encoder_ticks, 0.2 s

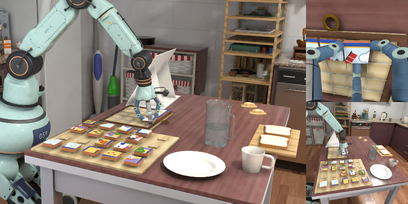R joints -6 25 105 10 32 127, 487 87 33, 13 13 -98, -62 -76 -18, 52, tips 0 -35 147, 31 17 146, -27 15 146. Torso joints 176. Base. Camera 852 -1445 527, -22 94 -26, 97 23 4
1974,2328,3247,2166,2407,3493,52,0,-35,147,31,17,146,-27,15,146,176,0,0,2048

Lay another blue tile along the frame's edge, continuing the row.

1975,2327,3249,2169,2408,3479,54,0,-37,147,33,19,146,-29,17,146,176,0,0,2048
